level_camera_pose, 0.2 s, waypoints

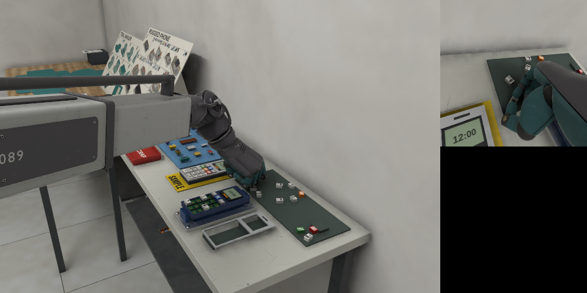R 63 476 795, -4 96 28, 95 13 -29, 0, tips 18 34 104, 19 58 103, 6 35 84, -9 31 76, -18 32 68. Base. Camera 479, 0 43 90, 100 -1 0
R516619449496596528595513471000t500500500i500500500m500500500r500500500l500500500 B500500500

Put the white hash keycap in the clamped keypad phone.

Rt500510495i502492495m500498496r500499496l502500496
